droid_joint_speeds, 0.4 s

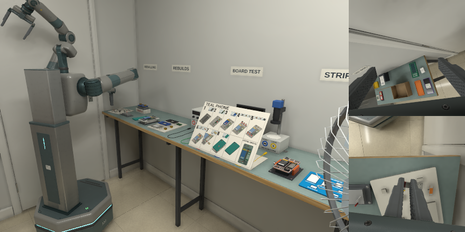R joints 100 11 -102 90 -81 80 114, 601 28 912, 1 0 -100, 59 80 1, 12. L joints 145 -8 -1 92 -147 -105 -118, -22 337 1539, -19 64 -75, 64 -49 -59, 128. Torso joints 641. Base. Camera -1104 -1292 1345, 90 34 -26, 36 -93 0

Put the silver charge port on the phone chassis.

[0.08, 0.57, -0.02, 0.65, -0.05, 0.00, -0.65, 0.93, 0.00, 0.00, 0.00, 0.01, 0.00, 0.00, 0.00, 0.00, 0.002, 0.000, 0.000, 0.000]
